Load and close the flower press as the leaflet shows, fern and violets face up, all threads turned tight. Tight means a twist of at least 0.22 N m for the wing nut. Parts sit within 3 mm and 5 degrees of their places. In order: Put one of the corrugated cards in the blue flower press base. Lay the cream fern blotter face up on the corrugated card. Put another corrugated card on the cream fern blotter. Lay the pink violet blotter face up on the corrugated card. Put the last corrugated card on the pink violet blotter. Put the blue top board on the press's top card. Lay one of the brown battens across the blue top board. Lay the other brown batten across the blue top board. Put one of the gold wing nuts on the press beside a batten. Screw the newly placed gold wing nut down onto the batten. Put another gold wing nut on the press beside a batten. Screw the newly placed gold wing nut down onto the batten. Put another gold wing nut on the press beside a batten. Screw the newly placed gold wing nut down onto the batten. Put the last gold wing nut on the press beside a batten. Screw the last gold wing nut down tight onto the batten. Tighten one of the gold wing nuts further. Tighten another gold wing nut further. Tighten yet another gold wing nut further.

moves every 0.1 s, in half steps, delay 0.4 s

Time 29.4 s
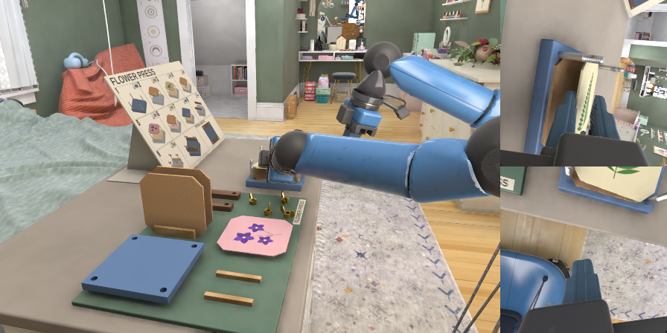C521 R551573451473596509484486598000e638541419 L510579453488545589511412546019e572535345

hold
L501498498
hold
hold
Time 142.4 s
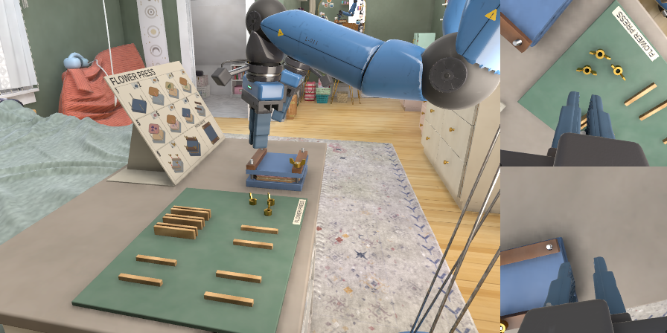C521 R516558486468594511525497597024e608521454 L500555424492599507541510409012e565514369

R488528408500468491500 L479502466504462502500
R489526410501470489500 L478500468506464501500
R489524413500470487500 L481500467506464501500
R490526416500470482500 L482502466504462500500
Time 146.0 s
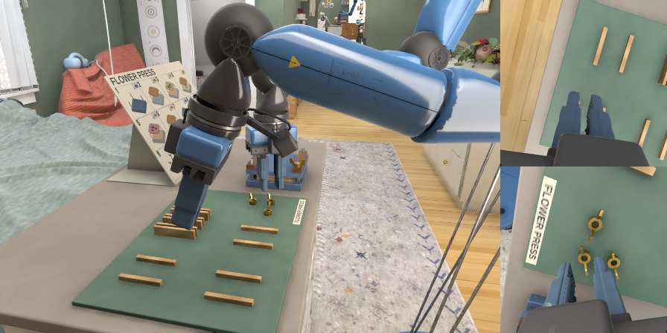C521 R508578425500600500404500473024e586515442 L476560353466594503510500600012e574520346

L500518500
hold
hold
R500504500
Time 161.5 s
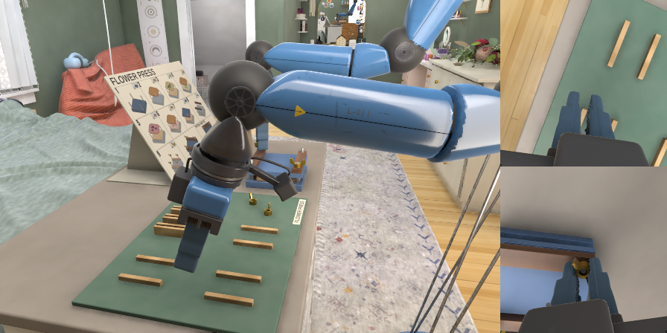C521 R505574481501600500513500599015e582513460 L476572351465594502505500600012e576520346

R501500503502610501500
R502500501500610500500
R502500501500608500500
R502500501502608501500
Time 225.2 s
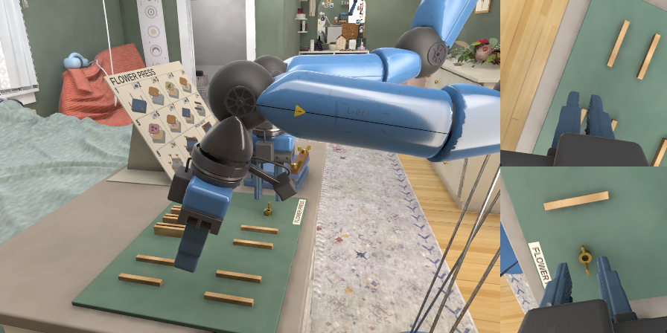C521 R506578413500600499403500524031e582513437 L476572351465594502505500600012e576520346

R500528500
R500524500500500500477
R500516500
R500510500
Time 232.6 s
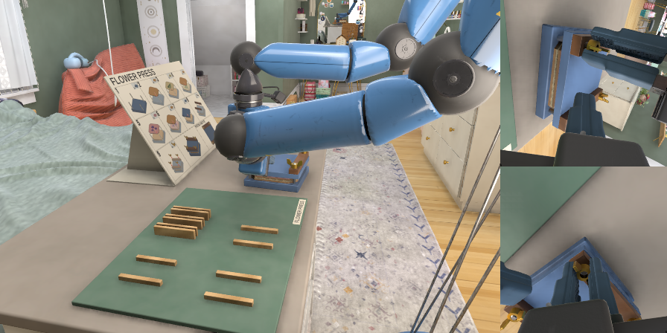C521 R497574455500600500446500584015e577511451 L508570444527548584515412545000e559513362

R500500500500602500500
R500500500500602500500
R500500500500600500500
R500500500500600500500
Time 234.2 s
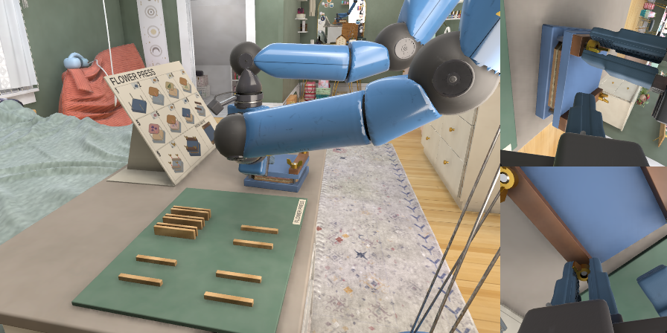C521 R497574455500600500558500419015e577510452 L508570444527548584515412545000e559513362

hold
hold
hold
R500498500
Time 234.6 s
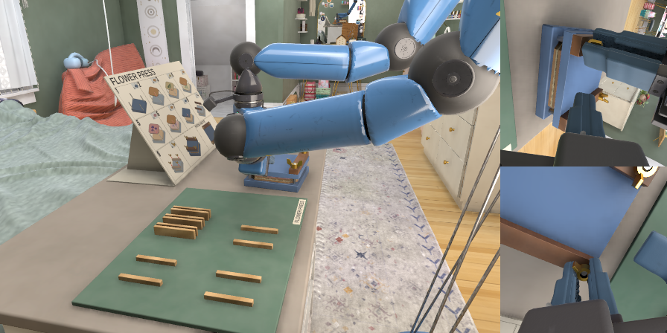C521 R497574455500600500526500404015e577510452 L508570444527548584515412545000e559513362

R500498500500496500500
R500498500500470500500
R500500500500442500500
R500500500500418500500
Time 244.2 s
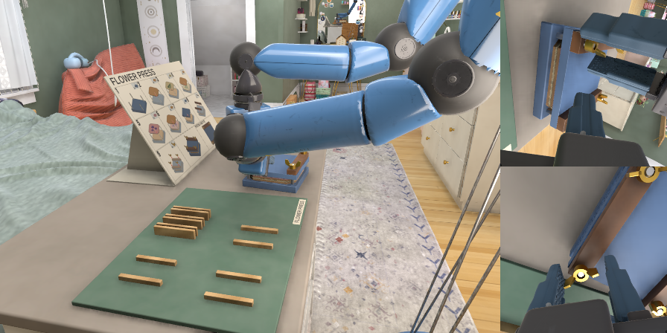C521 R497574455500600500586500552046e577510451 L508570444527548584515412545000e559513362

R500500500500392500500
R500498500500392500500
R500498500500392500500
R500500500500392500500
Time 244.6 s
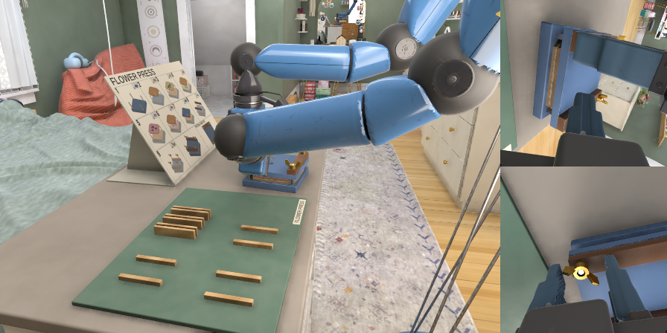C521 R497574455500600500519500598046e577511451 L508570444527548584515412545000e559513362

R500500500500392500500
R500498500500392500500
R500498500500392500500
R500500500500392500500
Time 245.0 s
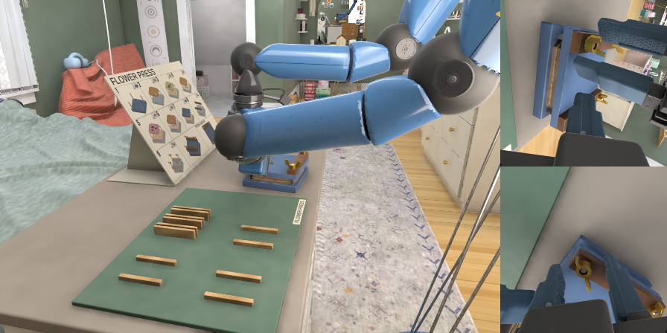C521 R497574455500600500440500580046e577511452 L508570444527548584515412545000e559513362

R502500501500392500500
R500500500502392501500
R500500500502392501500
R501500498500394500500
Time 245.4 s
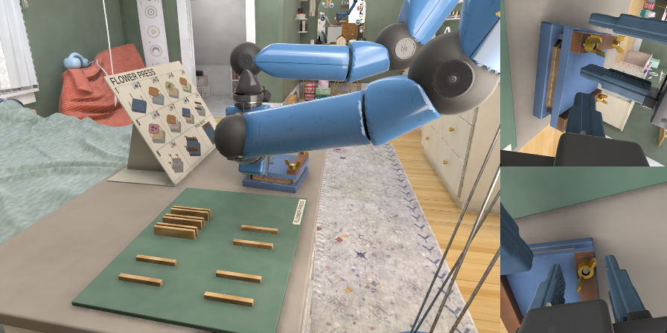C521 R497574455500600499400500509046e576510452 L508570444527548584515412545000e559513362

R503498499500408500500
R500498500500424500500
R500500500500444500500
R500500500500462500500
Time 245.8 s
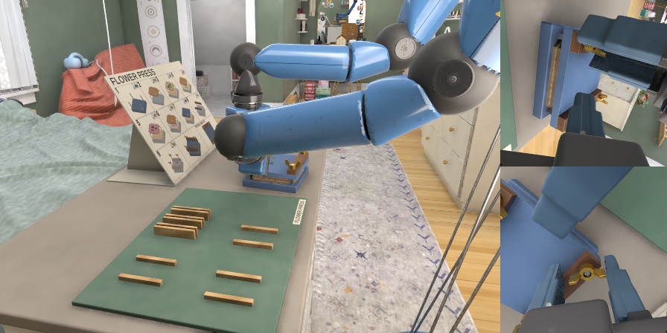C521 R497574455500600500426500433046e577510451 L508570444527548584515412545000e559513362

R500500500500482500500
hold
R500498500500500500500
R502498501500500500465
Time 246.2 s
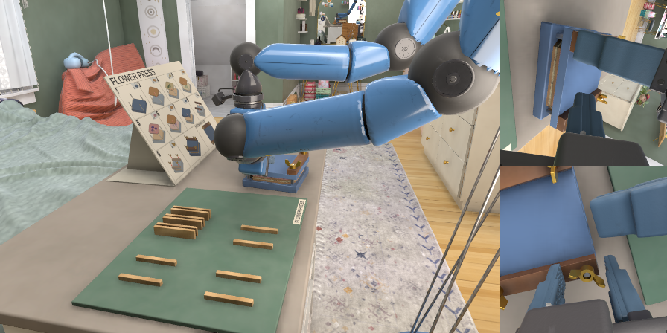C521 R497574455500600500463500407046e577510451 L508570444527548584515412545000e559513362

hold
hold
hold
hold
R500500500
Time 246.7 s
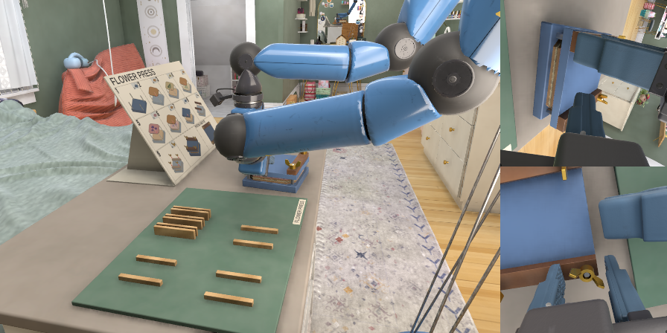C521 R497574456500600500465500406046e577511451 L508570444527548584515412545000e559513362

R500500500
hold
hold
R500500500500528500500
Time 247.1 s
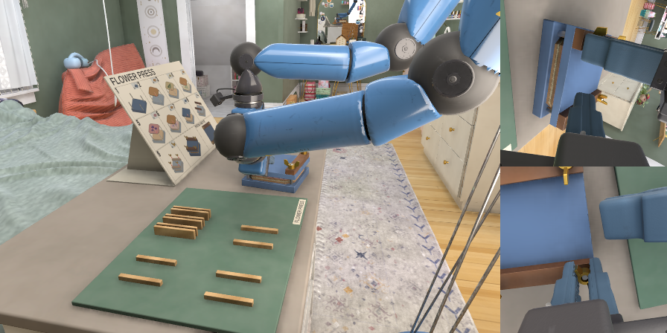C521 R497574456500600500465500406015e577511451 L508570444527548584515412545000e559513362

R500500500500560500500
R500500500500584500500
R502500501500602500500
R502500501500608500500
R502500501501608498500
R502500501501608498500
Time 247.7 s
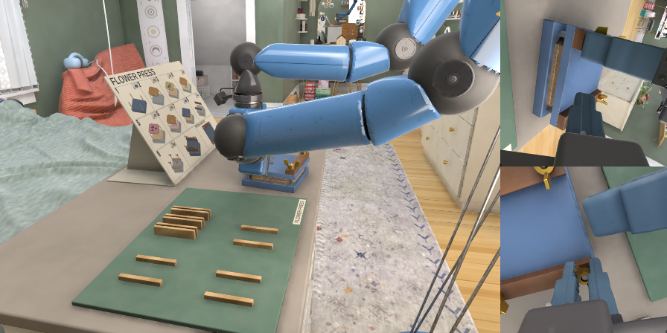C521 R497574455500600500438500421015e577510451 L508570444527548584515412545000e559513362

R503500499500608500500
R503500499500608500500
R503500499498608499500
R503500499498608499500
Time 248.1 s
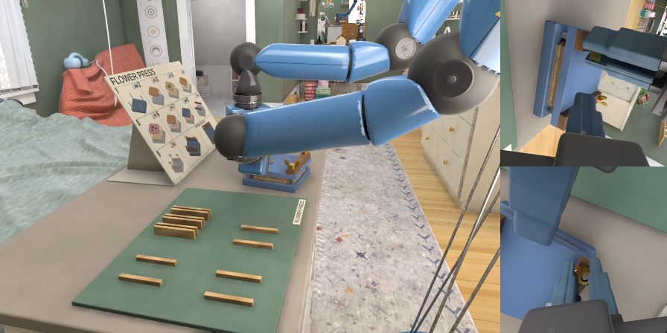C521 R496574455500600500400500492015e576510451 L508570444527548584515412545000e559513362

R503500499500610500500
R503500499500610500500
R503500499498608499500
R502500501498608499500
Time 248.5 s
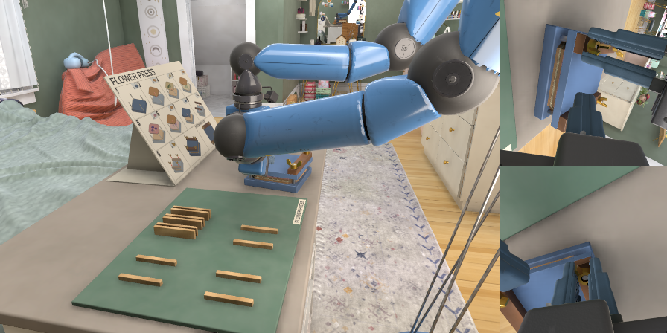C521 R497574455500600500427500568015e577510451 L508570444527548584515412545000e559513362

R501500498500608500500
R501500498500608500500
R499500497500608500500
R499500497499608502500
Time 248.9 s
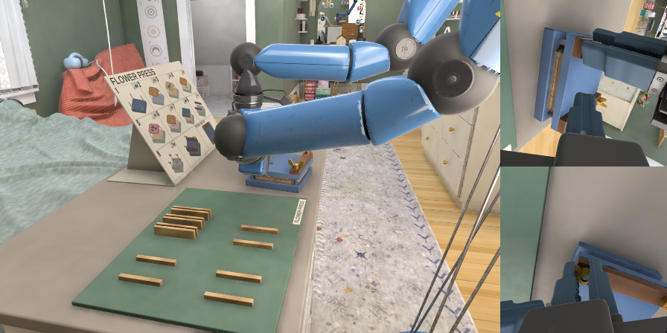C521 R497574456500600500502500600015e577510452 L508570444527548584515412545000e559513362

R499500497499608502500
R498500499500608500500
R498500499499610502500
R498500499499610502500
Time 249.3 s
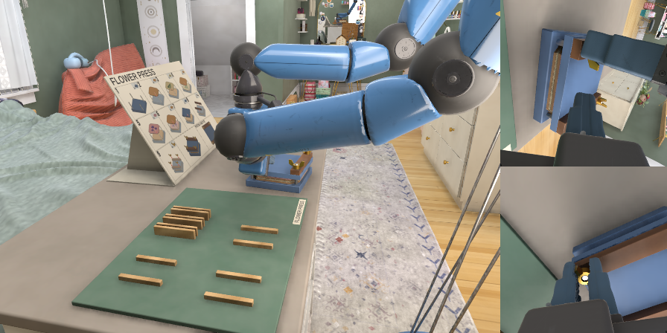C521 R497574456500600500575499566015e577510451 L508570444527548584515412545000e559513362

R496500500499608502500
R496500500502608501500
R498500499502606501500
R500500500500594500500
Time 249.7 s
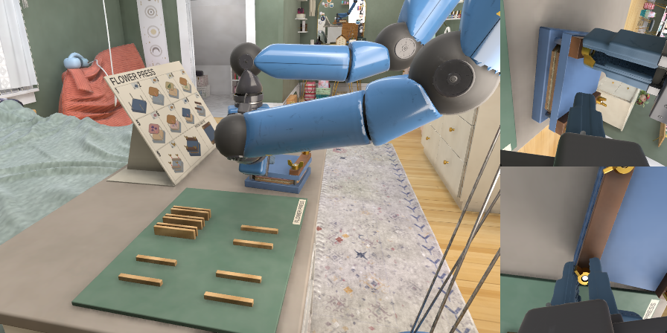C521 R497574456501600500599499488015e577511451 L508570444527548584515412545000e559513362

R499500502500576500500
R499500502502556501500
R499500502502538501531
R499500502500518500500
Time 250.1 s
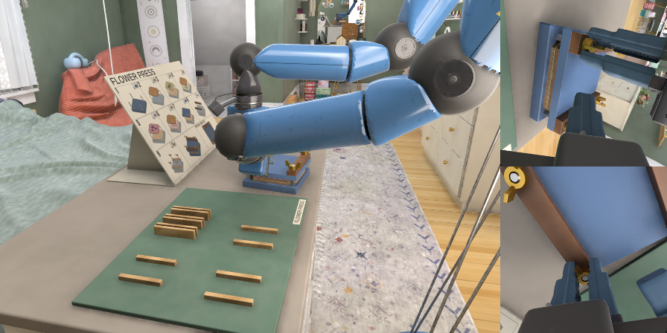C521 R497574455501600500560500420015e576510451 L508570444527548584515412545000e559513362

hold
R500500500502500501500
hold
R500500500500500500500
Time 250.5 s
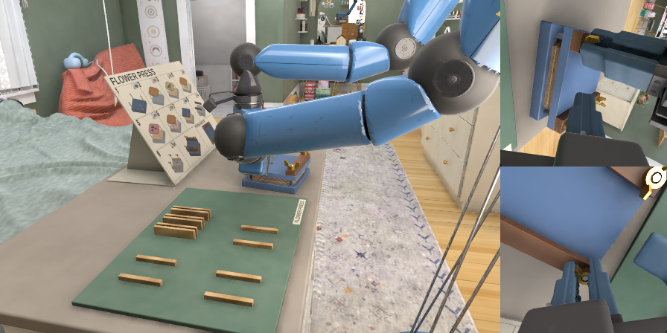C521 R497575455500600500526500403015e576510452 L508570444527548584515412545000e559513362

R500500500500496500500
R500498500500472500500
R500498500500442500500
R500500500500416500500
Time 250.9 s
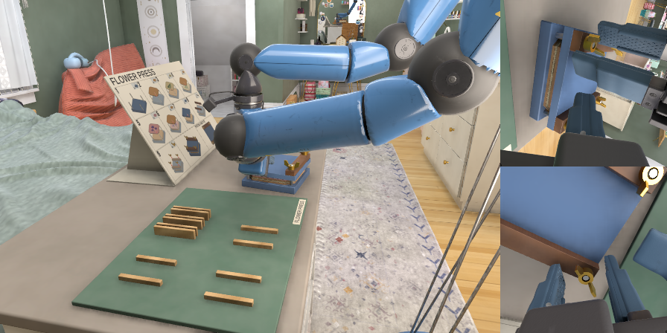C521 R497575455500600500525500403046e576510451 L508570444527548584515412545000e559513362

R500500500500400500500
R503500499500394500500
R503500499500392500500
R500500500500392500500
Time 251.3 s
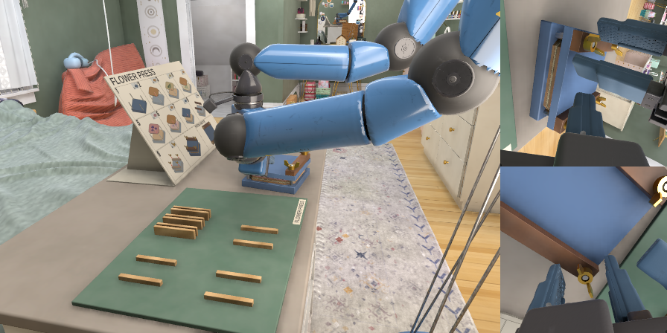C521 R497575456500600500554500416046e576510451 L508570444527548584515412545000e559513362

R500498500498392499500
R500498500498392499500
R500500500500392500500
R502500501500392500500
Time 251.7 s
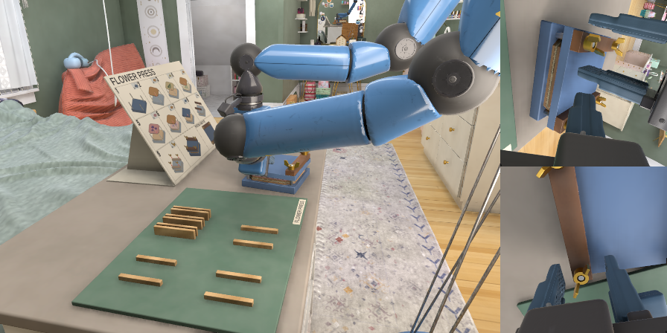C521 R497575455500600500598500482046e577511451 L508570444527548584515412545000e559513362

R503500499500392500500
R503500499500392500500
R503500499500392500500
R500500500500392500500
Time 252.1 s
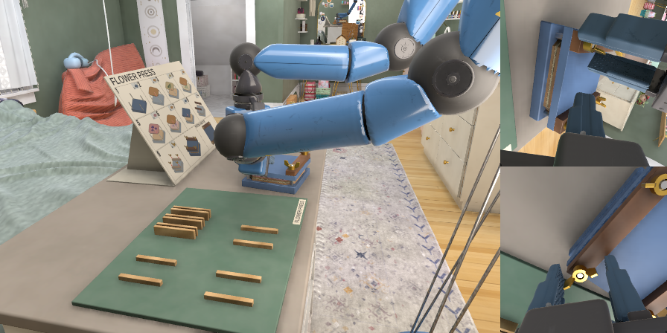C521 R497575456500600500580500560046e576510452 L508570444527548584515412545000e559513362

R500500500500390500500
R500498500500392500500
R500498500500392500500
R500500500500392500500
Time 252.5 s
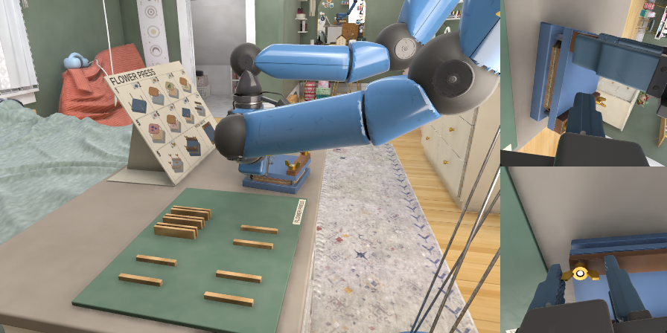C521 R497575455500600500509500600046e577510451 L508570444527548584515412545000e559513362

R500500500500392500500
R500498500500392500500
R500498500500392500500
R500500500499392502500
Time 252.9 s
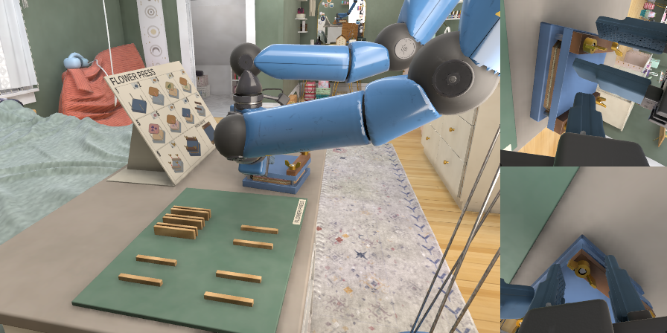C521 R497575455500600500432500573046e576510452 L508570444527548584515412545000e559513362

R500500500499392502500
R500500500500392500500
R500498500500394500500
R500498500500408500500
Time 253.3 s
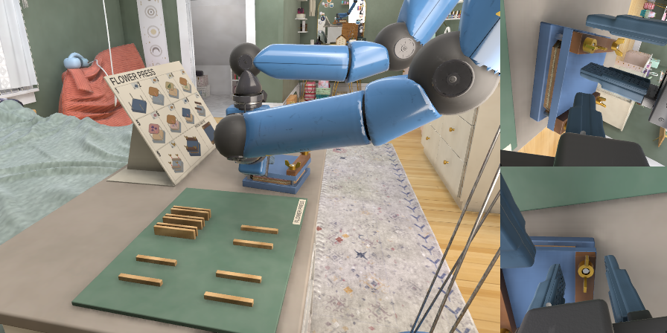C521 R497575455500600500400500499046e576510452 L508570444527548584515412545000e559513362

R502500501500424500500
R502500501500444500500
R502500501500464500500
R502500501500482500500
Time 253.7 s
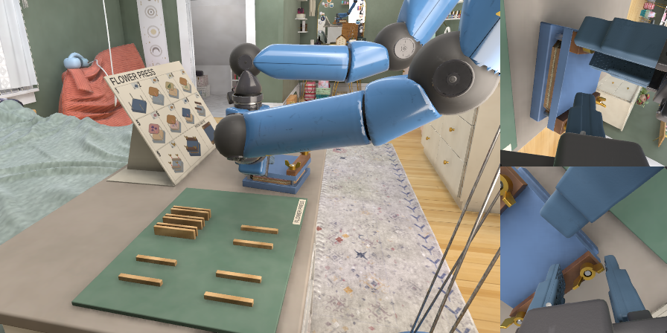C521 R497575455500600500432500426046e576510452 L508570444527548584515412545000e559513362

R503500499500494500500
hold
R500498500500500500465
hold
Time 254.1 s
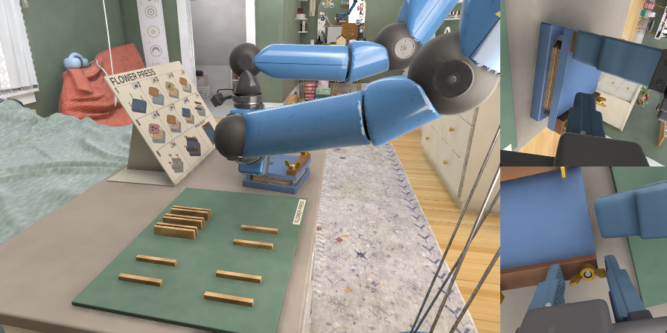C521 R497575456500600500464500407046e576510452 L508570444527548584515412545000e559513362

hold
hold
hold
hold
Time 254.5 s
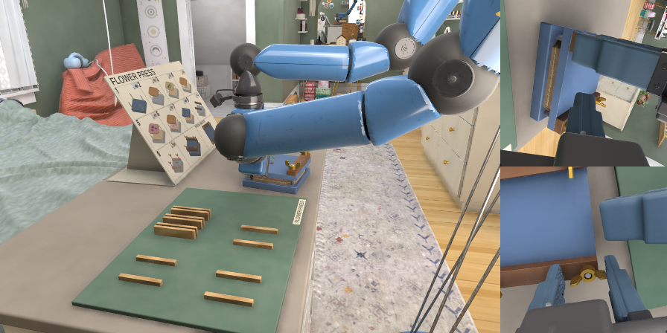C521 R497575455500600500466500406046e576510451 L508570444527548584515412545000e559513362

hold
hold
R500500500500500500510
hold
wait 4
